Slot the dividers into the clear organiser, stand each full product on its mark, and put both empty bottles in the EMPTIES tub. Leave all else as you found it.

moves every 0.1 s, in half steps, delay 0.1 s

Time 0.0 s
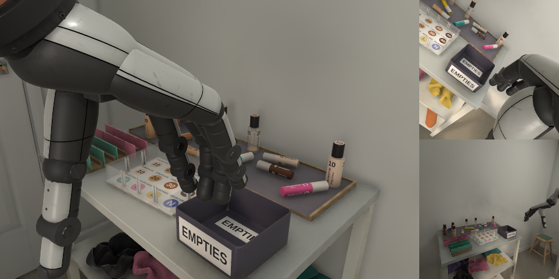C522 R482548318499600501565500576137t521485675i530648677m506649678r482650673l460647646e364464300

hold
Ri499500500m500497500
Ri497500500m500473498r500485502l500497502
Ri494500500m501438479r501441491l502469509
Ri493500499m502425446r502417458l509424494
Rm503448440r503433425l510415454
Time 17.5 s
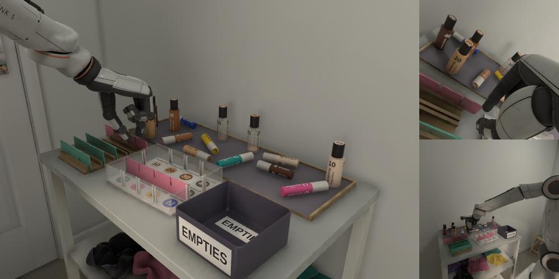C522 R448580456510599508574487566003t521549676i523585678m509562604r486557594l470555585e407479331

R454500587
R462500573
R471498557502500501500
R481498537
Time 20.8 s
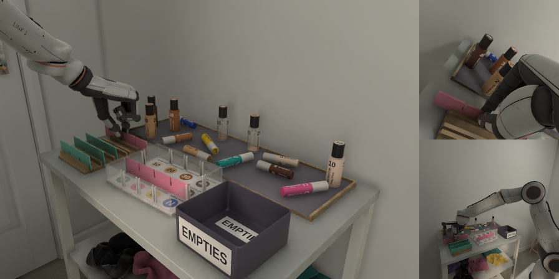C522 R438589475510599511575485564000t521557676i523574678m509562597r486557587l470557578e406485349

Rm500500496r499501496l500501497
Rm500500496r500501496l500501497
Rm500501497r500501497l500501497
R499498497
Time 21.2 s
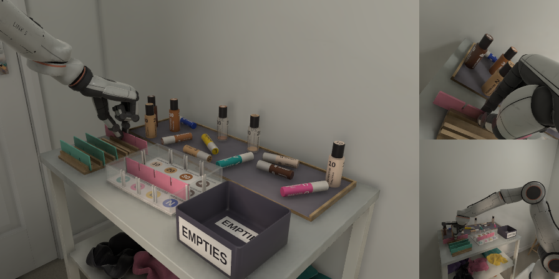C522 R438589475510599511575485564000t521557676i523574678m509562591r486558581l469558573e406485349

Rm500502498r499502498l500501498
hold
hold
R501488496r500502499
R501478496
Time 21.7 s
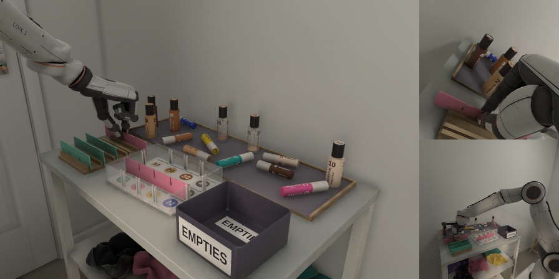C522 R437589475510599511575485564000t521557676i523574678m509564589r486560580l469559572e406485349

R500462496
R502452494
R510446487
R519450473498500499500
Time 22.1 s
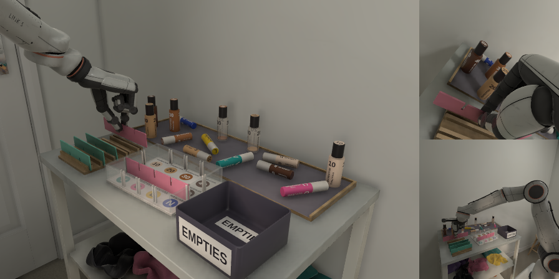C522 R438580474510599511575485564000t521557676i523574678m509564589r486561579l469559572e406483344

R536460454498498499500
R549474438498498499500
R557484428498498499500
R560488425497496497500
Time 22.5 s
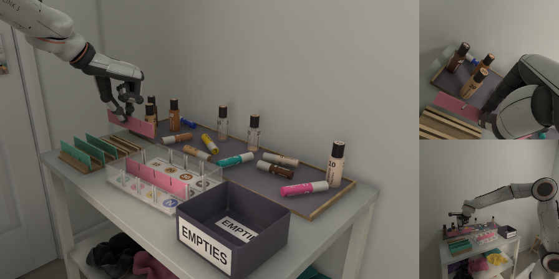C522 R446573464510599511574485565000t521557676i523574678m509564589r486561579l469559572e407480332

R564492420
R562494421497498497500
R562494421497498497500
R561494423497498497500
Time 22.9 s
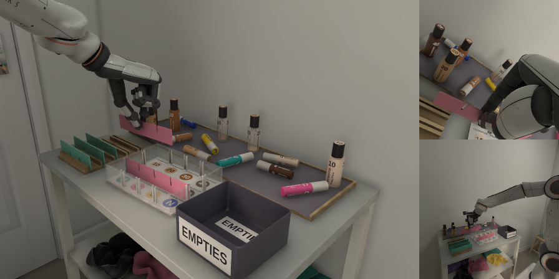C522 R461572445512599509572485568000t521557676i523574678m509564589r486561579l469559572e406477319

R559498429497498497500
R555502434497498497500
R544508444496498499500
R533512455496498499500
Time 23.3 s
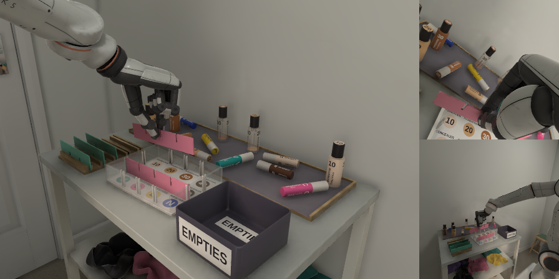C522 R472572432513599508570485569000t521557676i523574678m509564589r486561579l469559572e404477311

R521516474
R510514487
hold
hold
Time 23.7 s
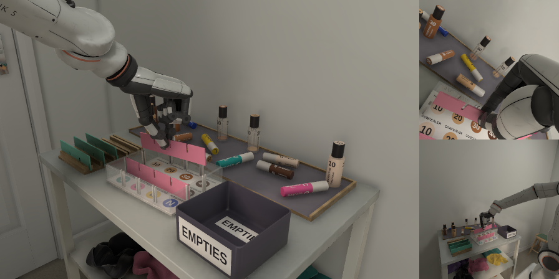C522 R476575427513599507570485570000t521557676i523574678m509564589r486561579l469559572e403477310

R500498500
hold
hold
hold
R501502503498502499500
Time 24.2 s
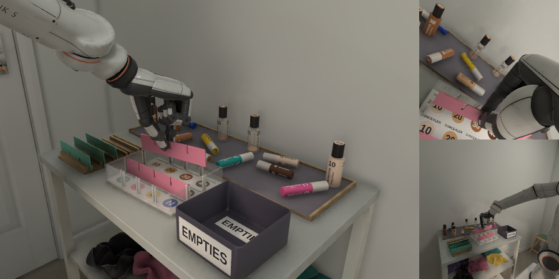C522 R476575427514599507570485570000t521557676i523574678m509564589r486561579l469559572e403477310

R501506507497504501500
R500512506497504501500t507539482i508462481
R501518503
R499514502
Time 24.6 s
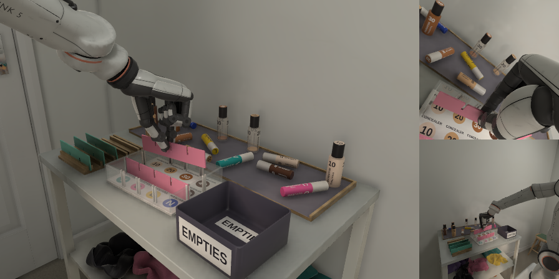C522 R476578428513599505572487569000t521557676i523574678m509564589r486561579l469559572e405477313

R497508501
R497506501501500503500
R498508499503500503500
R501510498506500507500
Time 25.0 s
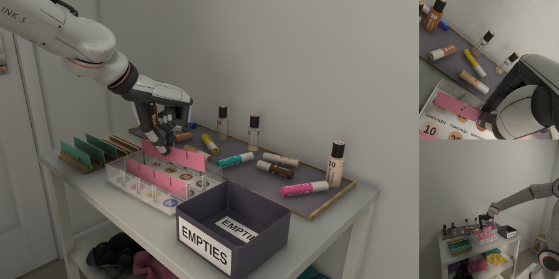C522 R475580428512599506572487568000t521557676i523574678m509564589r486561579l469559572e405477314

R504514495508500507500
R503518497506500507500
R501522498
R501526498
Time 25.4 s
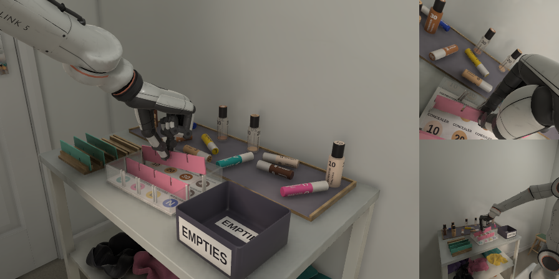C522 R476584428508599509572488568000t521557676i523574678m509564589r486561579l469559572e406477315

R501532498
R500534496
R500540496t506538482i508461480
R501542498
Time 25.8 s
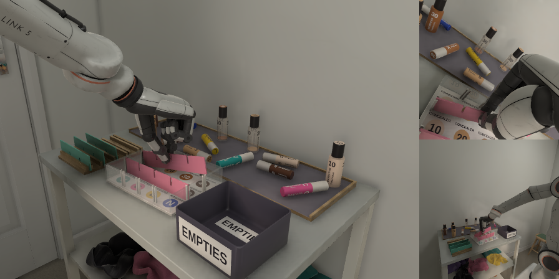C522 R476585428509599511572486568000t520558676i523574678m509564589r486561579l469559572e406477316

hold
hold
R503532497
R503522497
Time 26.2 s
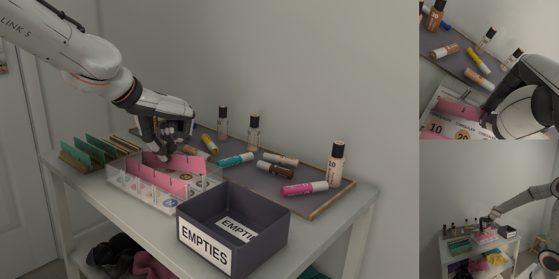C522 R475585428509599511572486568000t520558675i523574679m509564589r486561579l469559572e406477316

R504512495499502504500
R504500495501502507500
R507490494506504511500
R507480492508504512500
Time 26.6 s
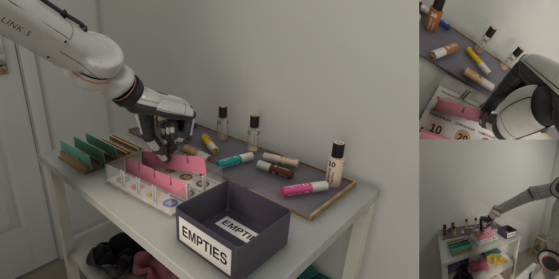C522 R476584428504599512574489566000t520558676i523574679m509564589r486561579l469559572e406477315

R504478495507504509500
R501486496506504507500
hold
hold
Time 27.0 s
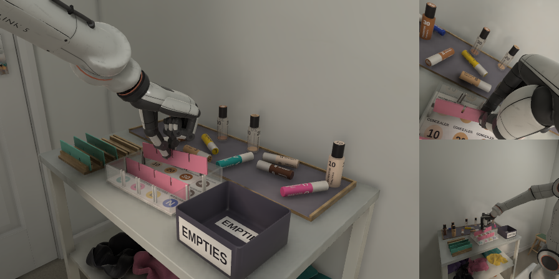C522 R476581428500599516576490564000t520558676i523574679m509564589r486561579l469559572e405477313

hold
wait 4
R498496499
R498492499
R498486499
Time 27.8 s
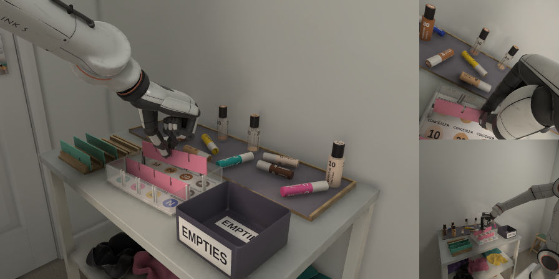C522 R476580428500599516576490564000t520558676i523574679m509564589r486561579l469559572e405477313

R498484499503502499500
R496486499503504497500
R496490499
hold
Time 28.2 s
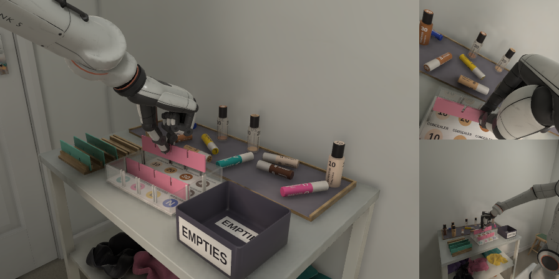C522 R475578428502598517577488562000t520558676i523574679m509564589r486561579l469559572e403477311

hold
hold
R499500497501500498500
R499502497500500496500
R498504499498502495500
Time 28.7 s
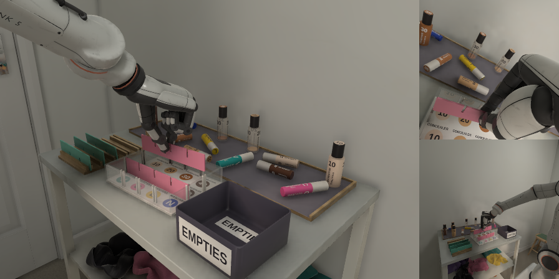C522 R475578428503598517577487562000t520558676i523574679m509564589r486561579l469559572e403477311

R498504499496502494500
R496504500
R496504500
R497504501
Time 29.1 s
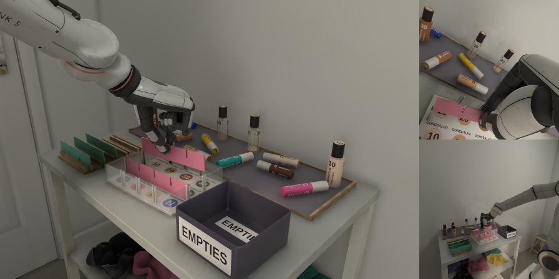C522 R475579428506599515577486562000t520558676i523574679m509564589r486561579l469559572e404477311

R497500501
R497498501
hold
hold
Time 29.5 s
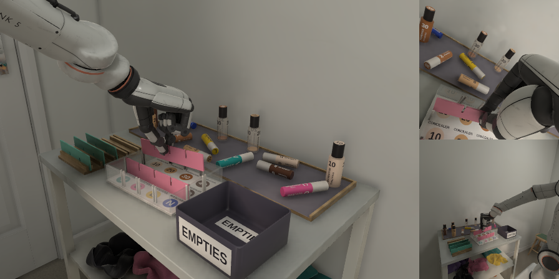C522 R475579428506599515577486562000t520558676i523574679m509564589r486561579l469559572e404477311

R501504498502500501500
R501508498503500503500
R501512496506498507500
R503514497507500509500
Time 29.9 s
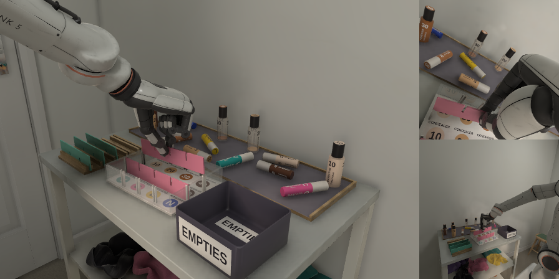C522 R475581428503598518577486562000t520558676i523574679m509564589r486561579l469559572e404477312

R503518497
R501522498
R501526498
R501526498
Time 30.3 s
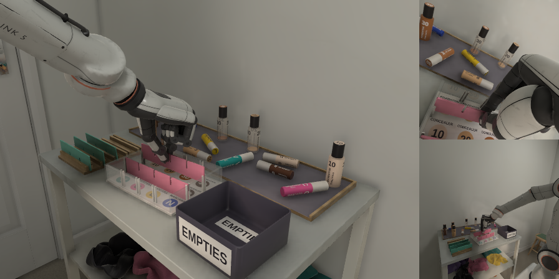C522 R475587428501598519578487562000t520558676i523574679m509564589r486561579l469559572e405477314

R501524498502500501500
R501518498
hold
R499504497
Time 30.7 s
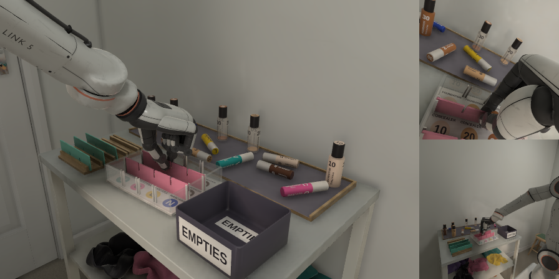C522 R475589428501598520578487561000t520558676i523574679m509564589r486561579l469559572e406477315

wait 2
Rt503519493i504479492
R501502498t499500500i500499500
Rt500499500i499501500
Rt500498500i499501500
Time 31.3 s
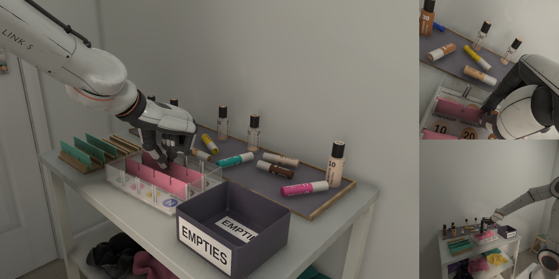C522 R475589428501598520578487561000t519557676i524576679m509564589r486561579l469559572e406477315

Rt500499500i499502500
R499500497t501499500i500504500
R499492497t501493500i498513499m500499506r500498505l501498505
R499482497t502491500i498516499m500499508l500498504
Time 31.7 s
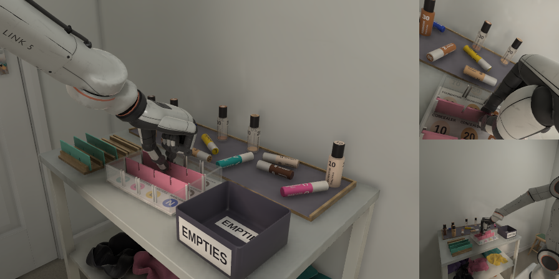C522 R475589428501598520578487561000t519554676i523576679m509564590r486561579l469559572e406477315

R498462499t502494500i499512498m500500507r500497509l501497508
R491450501t501500501i500501500m499501505r500499506l501499504
R462460509498500499500i500496500m500500503r500500505
R430478519497500497500t500502500m500500503r500500503l500500502
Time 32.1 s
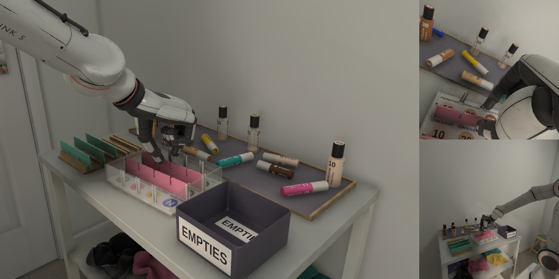C522 R473581428501598520578487561007t521547677i522588678m509563599r486558589l469556580e403477310

R410492526495500496500m500500503r500500503
R402496530495498496500i500499500m500500503r500500503l500500502
R397498530495498496500m500500503r500499502l501500502
R393502530r500499502l501500502
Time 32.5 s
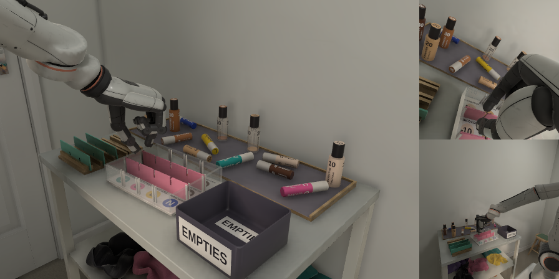C522 R454579434505598517577486562004t521549676i522585678m509563603r486558593l469556582e403477309

R393502530496500499500m500499502l501500502
R393504530494500498500
R396502529494498498500
R403504528494498500500
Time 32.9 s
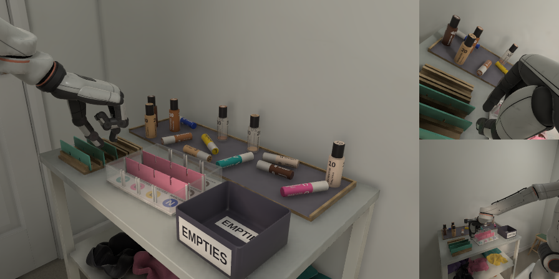C522 R431579441509599514577484562003t521549676i522585678m509562605r486557594l470556584e404477315

R415502524496498500500
R434502519
R456500513497498501500
R474500505
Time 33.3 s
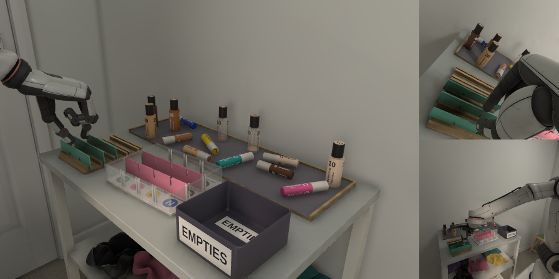C522 R414580446511599511576485563003t521549676i522585678m509562605r486557594l470556584e402478322

R488500502
hold
hold
hold
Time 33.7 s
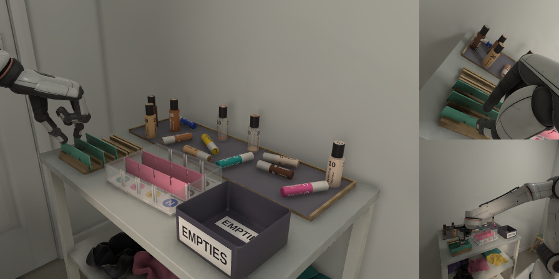C522 R412580446510599510576486563003t521549676i522585678m509562605r486557594l470556584e402478322

hold
hold
R503498499
hold
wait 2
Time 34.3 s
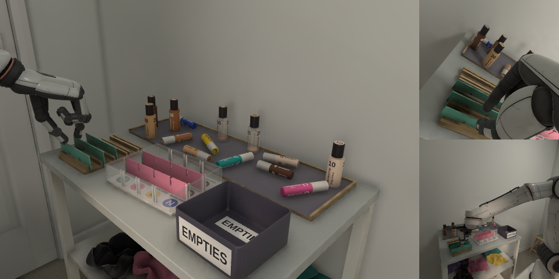C522 R412580446510599510576486563003t521549676i522585678m509562605r486557594l470556584e402478322

R503502497
R506510496
R506520496
R507526494500498500500
R506526496
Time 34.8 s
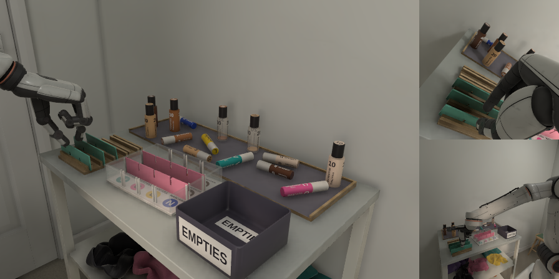C522 R413583446510599510576486564003t521549676i522585678m509562605r486557594l470556584e402478323

R503522497
R501518498
R501512498
R501506498
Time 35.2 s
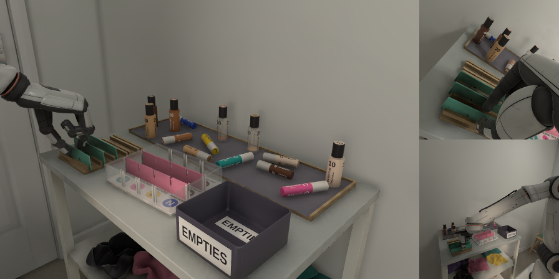C522 R414588446510599510576486564003t521549676i522585678m509562605r486557594l470556584e401478325

hold
hold
Rt500502500i500498500
Rt500504500i500496500
Rt500504500i501496500
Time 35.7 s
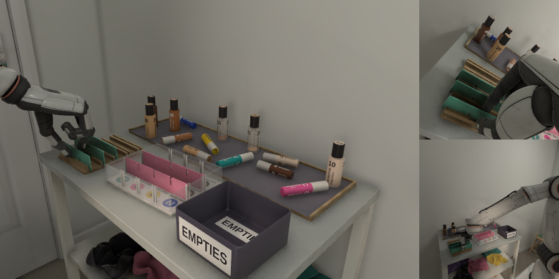C522 R414589446510599510576486564000t521552676i522582678m509562605r486557594l470556584e401478325

Rt500504500i501495500
Rt500504500i501495500
Rt500504500i500495500
Rt500504500i500495500
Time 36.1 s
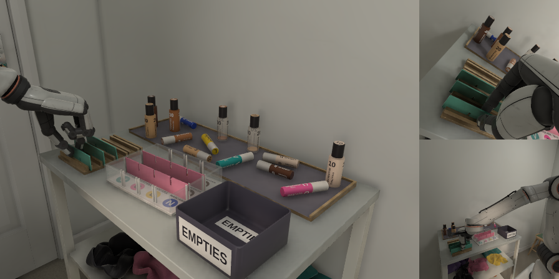C522 R414589446510599510576486564000t522555677i523577679m509562605r486557594l470556584e401478325

Rt500506498i501493498r500500499
Rt502520492i504479491m500500496r500500496l500500497
Rt504534484i507467483
Rt504537482i507465481m500500495r500500496l501501496
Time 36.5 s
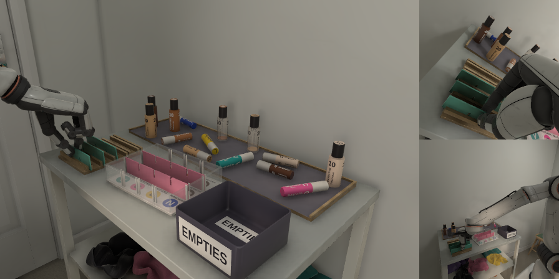C522 R414589446510599510576486564000t521558676i523575678m509562601r486557590l470556581e401478325

Rt504537483i507464481m500500495r500500496l501501496
Rt505536483r500500496
Rm500500496r500501496l500501497
Rm500500496r500501496l500501497
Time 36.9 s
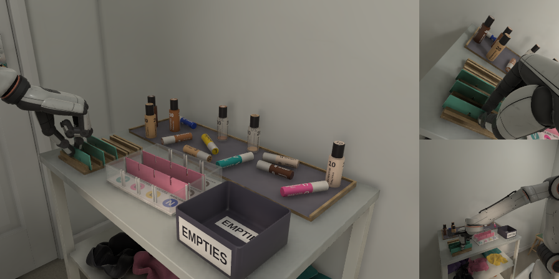C522 R414589446510599510576486564000t521558676i524575678m509562596r486557586l470557577e401478325

R501496498
R501490498m500500496r499501496l500501497
R501480498
R501464498m500501497r499501497l500501497
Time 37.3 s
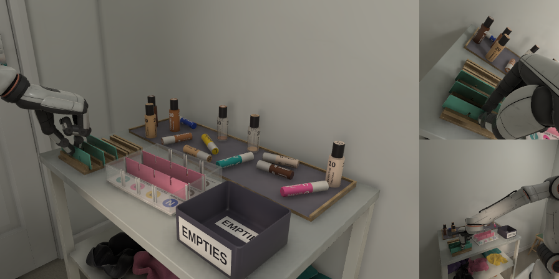C522 R414587445510599510576486564000t521558676i524575678m509562592r486558581l469559574e402478324

R503450499
R509444495500506500500m500501498r500502499
R516448491498516499500
R527462491498524499500
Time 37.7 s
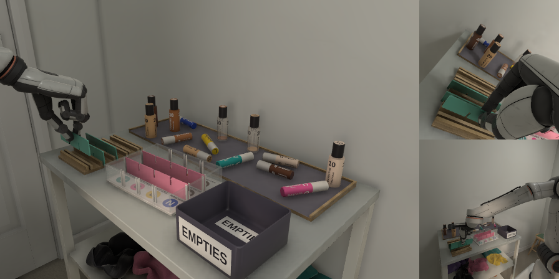C522 R415576445510599510579486560000t521558676i524575678m509564589r486560580l469559572e402478320

R536480491498532499500
R542490487498536499500
R540494486498536499500
R542498487499536497500
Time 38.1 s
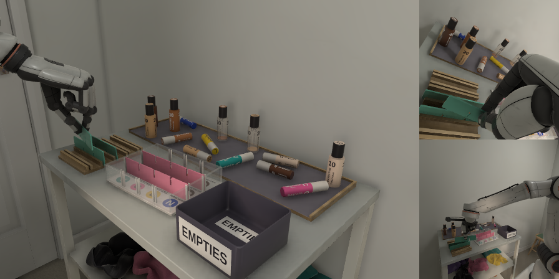C522 R423573442512599506591486539000t521558676i524575678m509564589r486560580l469559572e402478324

R544498487497538497500
R542498487496536499500
R541496489498536499500
R544496487498536499500
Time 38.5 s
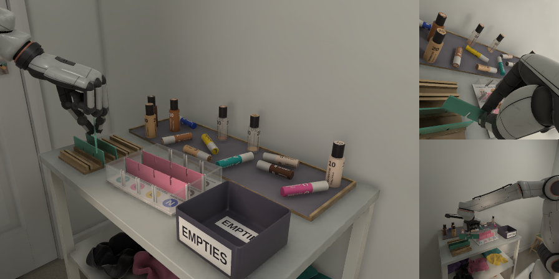C522 R433572439514599501599486509000t521558676i524575678m509564589r486560580l469559572e402479332

R542498487498536499500
R542498487498538499500
R542498487496536499500
R544498487496536499500
